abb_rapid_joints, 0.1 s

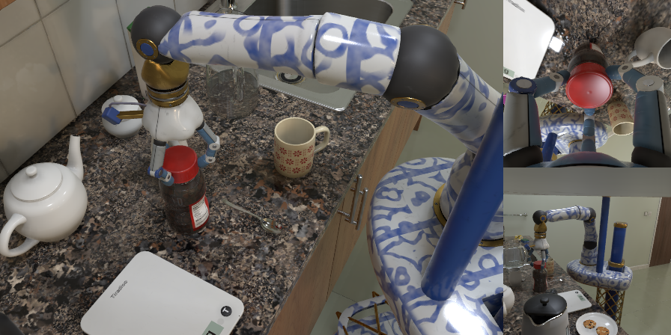R joints -105 42 -55 72 34 82 95, 203 514 155, 0 2 -100, 74 -67 -1, 57, tips 0 -35 145, 37 16 145, -28 22 144. Torso joints 532. Camera -404 550 796, 65 -17 -74, -28 -96 -2
MoveAbsJ [-104.9,42.0,-54.6,71.6,33.7,81.6,95.4], vmax, fine, tool0;
g_MoveTo 57.4;
Set_thumb [0.0,-34.8,144.6];
Set_index [36.6,15.6,145.0];
Set_middle [-28.1,21.5,143.9];
Set_torso [531.8];

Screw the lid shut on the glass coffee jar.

MoveAbsJ [-104.7,44.5,-55.5,71.7,35.6,81.3,104.3], vmax, fine, tool0;
g_MoveTo 42.5;
Set_thumb [0.0,-4.9,132.3];
Set_index [-6.2,-3.7,124.8];
Set_middle [5.9,-3.4,124.6];
Set_torso [530.3];
